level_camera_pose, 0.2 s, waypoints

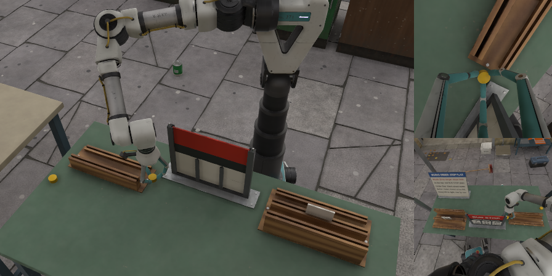R -206 1185 906, -2 99 14, 39 -12 91, 26, tips 0 -17 199, 18 11 199, -17 11 199. Base. Camera 1223, 0 73 68, 100 0 0
R448796477498599514539488591026t500500500i500500500m500500500 B500500500

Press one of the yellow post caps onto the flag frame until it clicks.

R448781477498599514539488591012t500513496i481489493m518490494
